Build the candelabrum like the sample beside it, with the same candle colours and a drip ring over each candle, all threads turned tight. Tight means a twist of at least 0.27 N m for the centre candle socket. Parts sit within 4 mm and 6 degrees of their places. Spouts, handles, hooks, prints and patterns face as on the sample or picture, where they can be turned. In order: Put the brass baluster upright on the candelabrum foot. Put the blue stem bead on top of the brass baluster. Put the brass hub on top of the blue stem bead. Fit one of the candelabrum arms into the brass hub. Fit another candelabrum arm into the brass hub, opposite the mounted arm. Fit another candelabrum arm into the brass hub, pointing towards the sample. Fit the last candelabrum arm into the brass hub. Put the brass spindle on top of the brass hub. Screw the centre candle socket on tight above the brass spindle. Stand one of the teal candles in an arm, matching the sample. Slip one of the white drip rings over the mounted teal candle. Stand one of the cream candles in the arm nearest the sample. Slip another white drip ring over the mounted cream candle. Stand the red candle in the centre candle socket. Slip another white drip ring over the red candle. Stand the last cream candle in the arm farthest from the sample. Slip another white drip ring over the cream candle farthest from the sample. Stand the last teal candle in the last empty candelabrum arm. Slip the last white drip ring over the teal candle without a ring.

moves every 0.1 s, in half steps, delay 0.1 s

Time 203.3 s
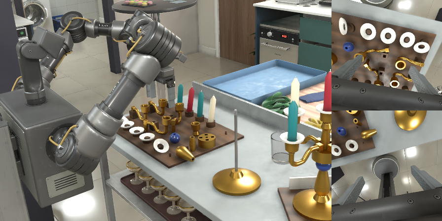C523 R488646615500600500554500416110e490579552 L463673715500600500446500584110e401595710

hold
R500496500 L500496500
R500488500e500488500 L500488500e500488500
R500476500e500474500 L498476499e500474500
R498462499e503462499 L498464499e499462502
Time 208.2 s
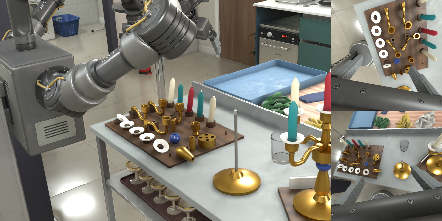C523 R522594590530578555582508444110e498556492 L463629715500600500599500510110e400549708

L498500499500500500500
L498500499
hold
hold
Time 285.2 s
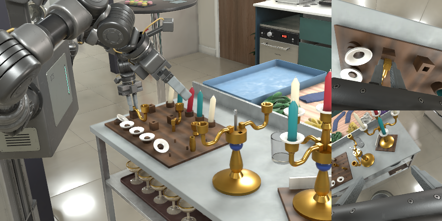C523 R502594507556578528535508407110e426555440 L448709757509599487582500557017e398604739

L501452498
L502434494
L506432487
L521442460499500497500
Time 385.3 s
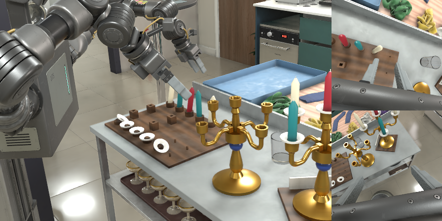C523 R502594507556578528535508407110e427556440 L527653710548587515554484418038e441584727

L481564588519526491500
L481566586519524491500
L484566577519522493500
L494558553514516496500
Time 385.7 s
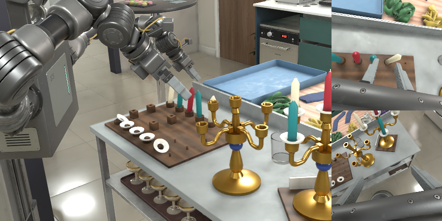C523 R502594507556578528535508407110e427556440 L523666728555582517538494408038e427597735

L502546526508508496500
L506526508
L503510499
hold
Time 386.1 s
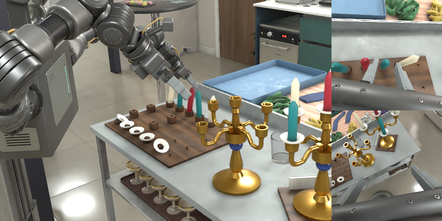C523 R502594507556578528535508407110e427556440 L522676736558579519531499405038e424602736

hold
hold
L507520504
L515542505501500503500
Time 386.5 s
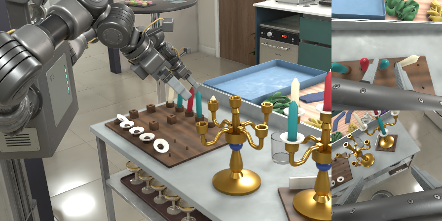C523 R502594507556578528535508407110e427556440 L522676736559579518531499405038e424602736

L519558506e531518493
L518560503
L511556504
L511544504
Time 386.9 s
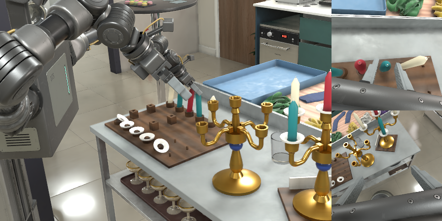C523 R502594507556578528535508407110e427556440 L526687737557580519531500405038e430605734

L507536504
L506528502
hold
L502504501
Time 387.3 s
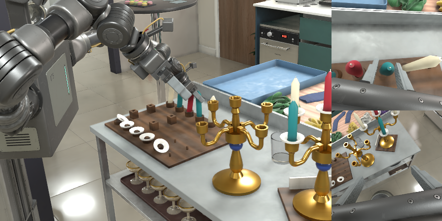C523 R502594507556578528535508407110e427556440 L528696738558579519531500405038e434608732

hold
L498500499500500500462
hold
hold
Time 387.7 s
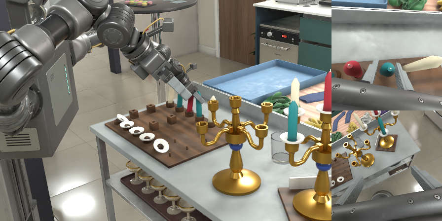C523 R502594507556578528535508407110e427556440 L528696738558579519531500405038e435608732

hold
hold
hold
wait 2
L500476500
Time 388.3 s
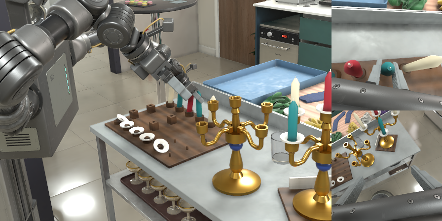C523 R502594507556578528535508407110e427556440 L528696738558579519531500405024e434608732

L500450500
L500432500
L501426498
L501412496
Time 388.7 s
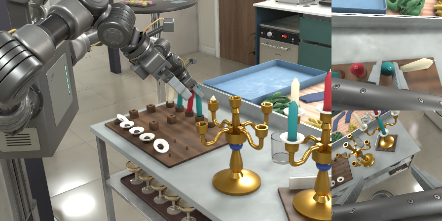C523 R502594507556578528535508407110e427556440 L528687738558579519531500405024e432605733

L503400490
L513404466
L522416438
L531432415e544464480
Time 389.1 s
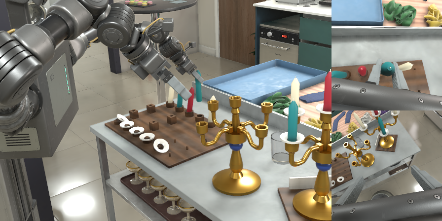C523 R502594507556578528535508407110e427556440 L529668735558579519531500405024e429601734

L535444402e555458473
L536450398500502500500e565458466
L535452400e564458461
L533454401
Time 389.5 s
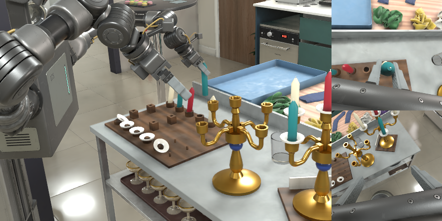C523 R502594507556578528535508407110e427556440 L535656716558579519530500405024e440593729

L534452399
L534452399
L534452399
L534452398
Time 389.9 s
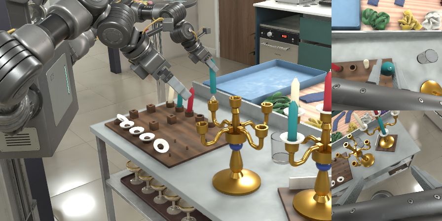C523 R502594507556578528535508407110e427556440 L542646695558579518530500405024e454584719

L534452398e558440422
L535450402e552434416
L533450401e545434409
L533452401e540440406
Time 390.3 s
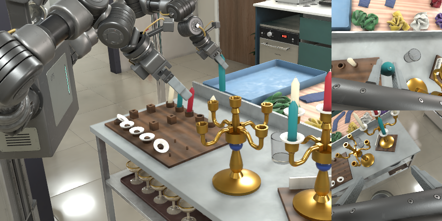C523 R502594507556578528535508407110e427556440 L550636674558579518530500405024e466573703

L533452401
L535452400500502500500
L538456399
L545470403
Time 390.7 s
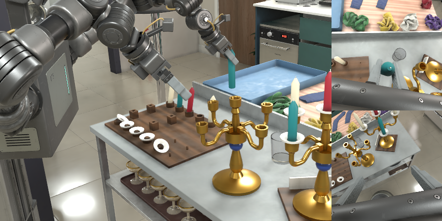C523 R502594507556578528535508407110e427556440 L557626653558579518530500405024e475563683

L556482402
L567500408
L572514416
L571526426
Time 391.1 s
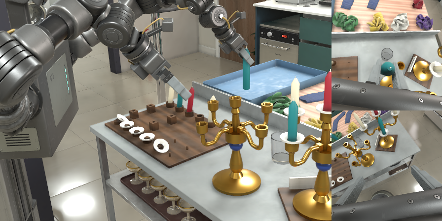C523 R502594507556578528535508407110e427556440 L568622633558580518529500404024e482563660

L563528440
L541530463
L520530483
L504520499
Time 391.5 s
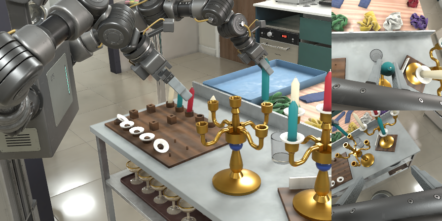C523 R502594506556578528535508407110e427556440 L580628619558580518529500404024e488572638

L499508504
hold
hold
L500500500502500501500
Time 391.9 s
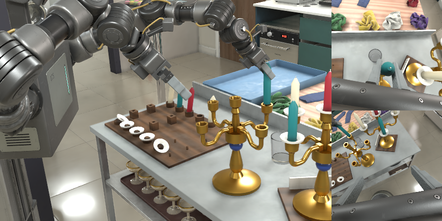C523 R502594507556578528535508407110e427556440 L581630619558579518529500404024e488574637

hold
hold
L499500502
L499502502
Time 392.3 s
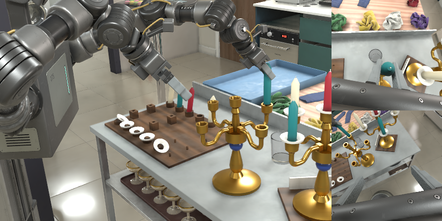C523 R502594506556578528535508407110e427556440 L581630619558579519529501404024e488574637

L500510500
L500518500
L500524500
L500524500
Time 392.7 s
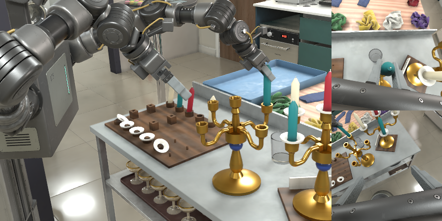C523 R502594507556578528535508407110e427556440 L581632619558579518529501404024e489575637

L500530500
L501532503
L501532503
L501528503
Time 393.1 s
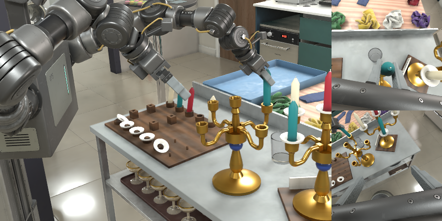C523 R501594507556578528535508407110e427556440 L581637619559579518529501404024e489577638

L501520503
hold
L502520501
hold
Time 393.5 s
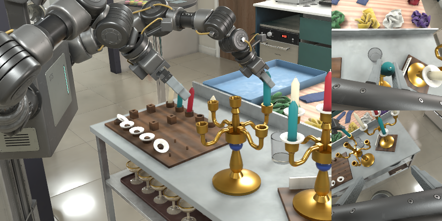C523 R501594507556578528535508407110e427556440 L581638619559579518529500404024e490578639

hold
L502512501
L502504501
L502502501
L501502503500500500514
L499500502500500500500
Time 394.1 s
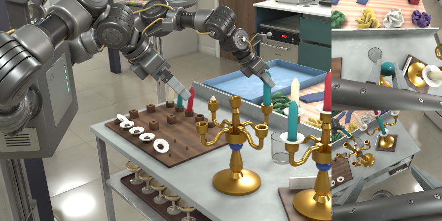C523 R502594507556578528535508407110e427556440 L581638619558579518529501404024e490578638

hold
hold
hold
hold
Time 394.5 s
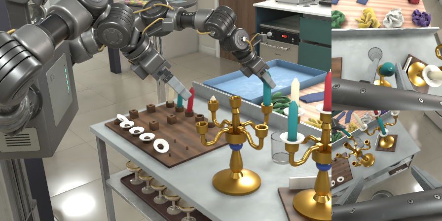C523 R502594507556578528535508407110e427556440 L581638619558579518529501404038e490578639

L475500492
L448500486e491470537
L421498490501504503500
L407500502505506506500
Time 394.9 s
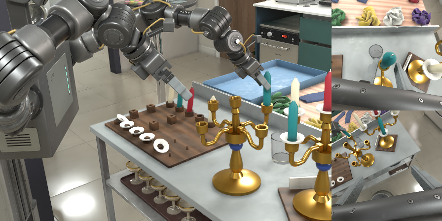C523 R502594507556578528535508407110e427556440 L574638617558579518529501404038e489575642

L400500525507512511500e479456567
L399502548512518516540e471448573
L397502562512520521540e465450579
L397504562512520521538e460450573
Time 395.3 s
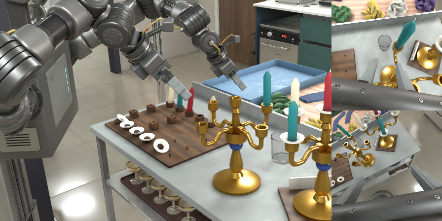C523 R502594507556578528535508407110e427556440 L554638623554582518519509402049e484566656

L399512563512522521500e460460569
L399520563512522523500e463476572
L400534559510524522500e471496573
L405544556510524522500e477506568
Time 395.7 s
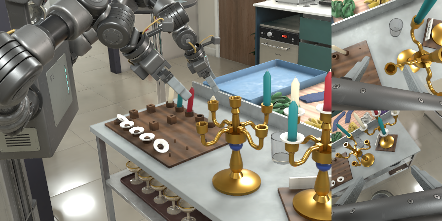C523 R502594507556578528535508407110e427556440 L533641636545588517501519402080e476558672

L410560554510526522500e483518562
L417570550510526522500
L423582545508524521500
L429588541506524521500
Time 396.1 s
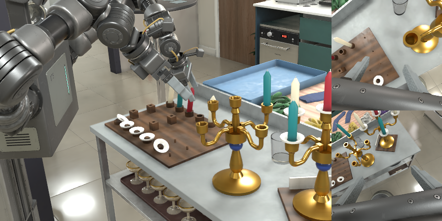C523 R502594507556578528535508407110e427556440 L515654647535592516480524405080e473561685

L434590538507524519500
L433592540507524519500
L436592539505524518500
L436590539503524518500
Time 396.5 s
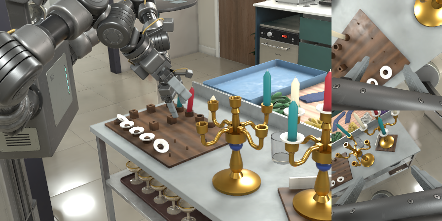C523 R502594507556578528535508407110e427556440 L501673655525596515461524411080e473573694

L434588536503524518500
L434592538503524518500
L437590535501524517500e485584541
L444588533502522515500e477594545
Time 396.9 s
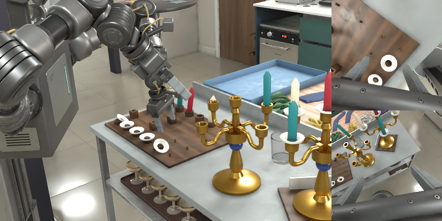C523 R502594507556578528535508407110e427556440 L487692663515598514443520420080e472587702

L463574524501514511500e482578532
L483554514501506504500
L494528505500502500500
hold
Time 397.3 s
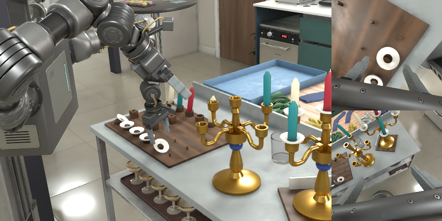C523 R502594507556578528535508407110e427555440 L480706667510599513435516426080e469603708

hold
L501498498
hold
L501508503
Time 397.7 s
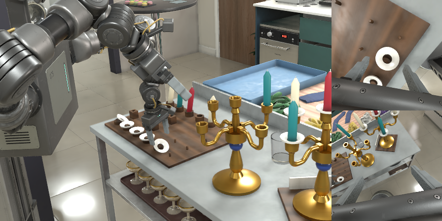C523 R502594507556578528535508407110e427555440 L480706667510599513435517426080e469604708

L503522503499500502500
L503534503499498502500e493536508
L501538503e491544510
L501536503
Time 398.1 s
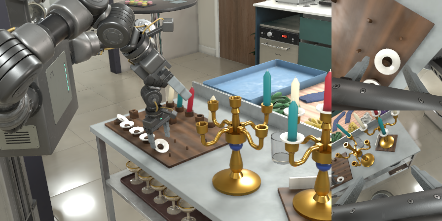C523 R502594507556578528535508407110e427555440 L481711668509599513435516425080e469607709

L502528501
L500518500
hold
hold
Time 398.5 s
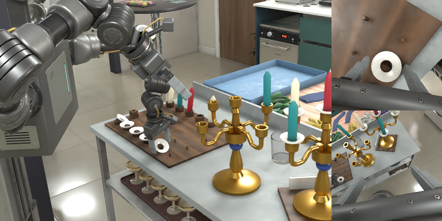C523 R502594507556578528535508407110e427555440 L481717668509599513435516425080e468613709

hold
L500500500498500499497
hold
L499500502500500500497
hold
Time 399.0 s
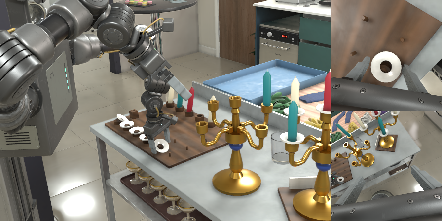C523 R502594507556578528535508407110e427555440 L481717668509599512435515425077e467613709

L500498500500500500497
hold
L500500500500500500497
hold
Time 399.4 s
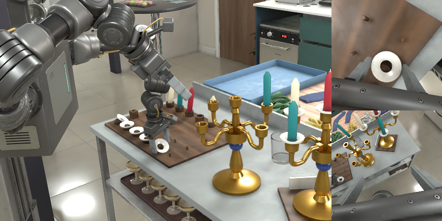C523 R502594507556578528535508407110e427555440 L481716668509599512435515425071e467613709

L500500500500500500497
hold
L500500500500500500497
hold
hold
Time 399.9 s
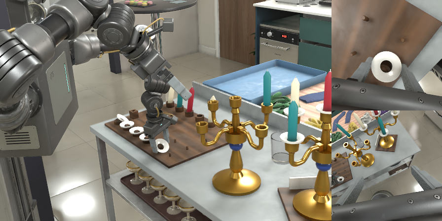C523 R502594507556578528535508407110e427555440 L481716668509599512435515425065e467613709

hold
L500476500
L500452500
L501432498498500499500
L501422498497498497500
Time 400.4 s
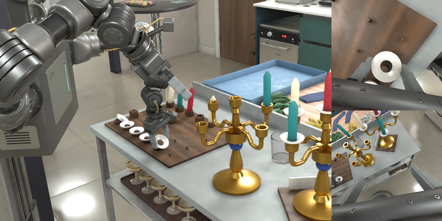C523 R502594507556578528535508407110e427555440 L481710668509599512435515425065e467610710

L508406496494498492500e479438521
L516398490491496489500e474432521
L538400480491496489500
L560412470490496491500
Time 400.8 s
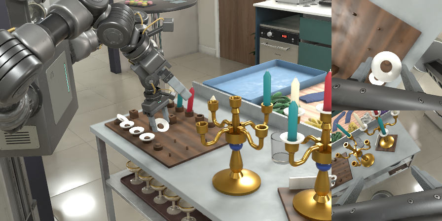C523 R502594507556578528535508407110e427555440 L485688666517598506438515423065e462595715

L575420463490496491500
L580426458491496489500
L583426457489496488500
L580426458489496488500e514462475
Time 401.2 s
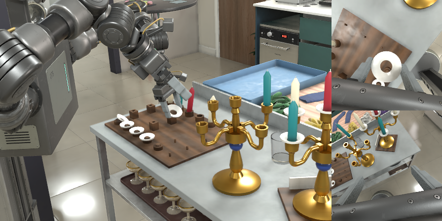C523 R502594507556578528535508407110e427555440 L501672657524597500442514420065e464586711

L581424461489496488500e512456474
L580426460489498488500
L580426460488498490500
L580428458488496490500
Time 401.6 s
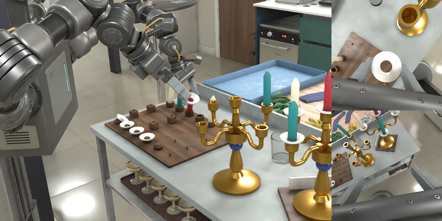C523 R502594507556578528535508407110e427555440 L516658650530595494444512418065e466580707

L584426459489496488500
L581426461489496488500
L580424460489496488500
L580424460489496488500
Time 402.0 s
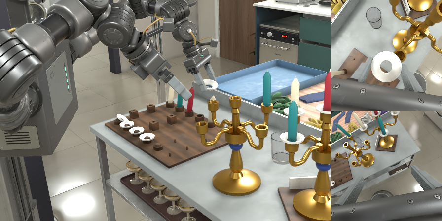C523 R502594507556578528535508407110e427555440 L535641640538591486448509415065e471573698

L580424458489498488500
L580428458488498490500e521470448
L583428457488496490500
L585432457489496488500
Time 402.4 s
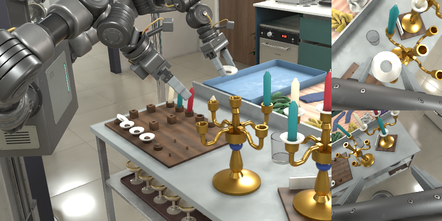C523 R502594507556578528535508407110e427555440 L550627633544588480450506414065e475569690

L590448453489496488500
L597466451487498489500
L595486452488498490500
L584500459490498491500
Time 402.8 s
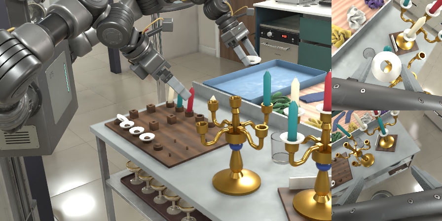C523 R502594507556578528535508407110e427555440 L569617623550582474452502413065e481566675

L556518474494498494500
L529526488
L509520499499498497500
hold
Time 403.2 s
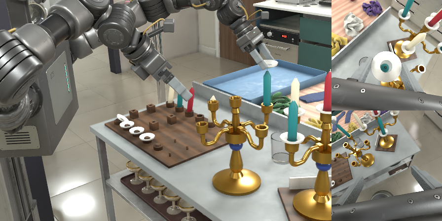C523 R502594506556578528535508407110e427555440 L579620617553580471453500412065e486571664

hold
hold
hold
hold
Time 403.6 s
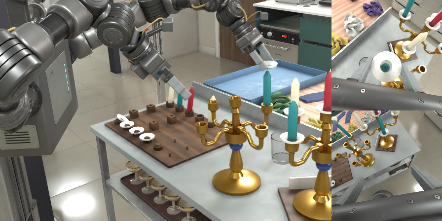C523 R502594507556578528535508407110e427555440 L579621618554579471453500412065e486571664

hold
L500500500
hold
hold
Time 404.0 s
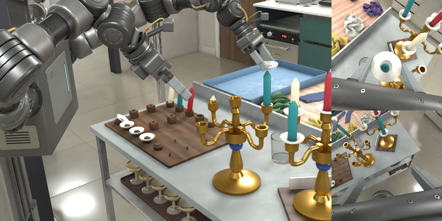C523 R502594507556578528535508407110e427555440 L579621618554579471453500412065e486572664

hold
L499502497
L497506497503500499500
L496524499
L497546501
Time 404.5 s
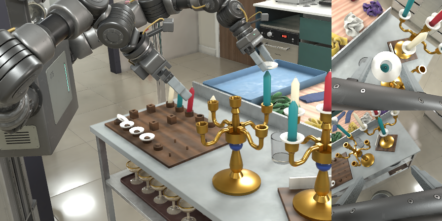C523 R502594507556578528535508407110e427555440 L579622617554579472453501412065e486572664

L499568502
L501582503
L502588501
L501586503
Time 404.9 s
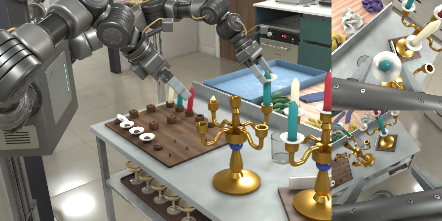C523 R502594507556578528535508407110e427555440 L579634617554579472453501412065e488579667

L499576502
L500564500
L498546499
L498532499
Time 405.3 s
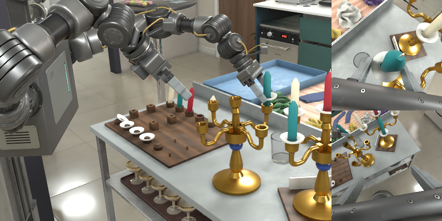C523 R502594507556578528535508407110e427555440 L579651618554579472453501412065e489589669

L500514500
hold
hold
hold
